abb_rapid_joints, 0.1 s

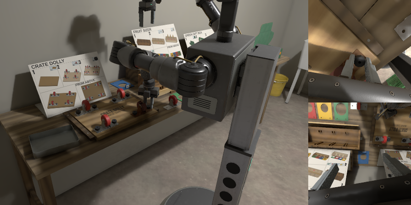R joints 140 7 -144 61 -85 63 121, 583 -257 461, 0 0 -100, 0 100 0, 110. L joints 91 -10 -111 91 -69 1 -64, 431 -52 43, 0 0 -100, -97 -26 0, 26. Torso joints 748. Base. Camera -216 1004 751, 44 -76 -48, -85 -52 4
T_ROB_R: MoveAbsJ [140.1,7.2,-144.3,61.3,-84.6,63.0,121.5], vmax, fine, tool0;
T_ROB_R: g_MoveTo 110.0;
T_ROB_L: MoveAbsJ [91.4,-9.7,-110.5,91.2,-69.1,1.1,-64.1], vmax, fine, tool0;
T_ROB_L: g_MoveTo 25.6;
Set_torso [747.9];
Set_base [0.0,0.0,0.0];

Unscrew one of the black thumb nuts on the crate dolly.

T_ROB_R: MoveAbsJ [140.2,7.1,-144.5,61.2,-84.6,63.2,121.3], vmax, fine, tool0;
T_ROB_L: MoveAbsJ [90.4,-9.3,-108.7,91.3,-71.3,-0.3,-30.3], vmax, fine, tool0;
T_ROB_L: g_MoveTo 19.9;
Set_base [-0.1,0.0,0.0];
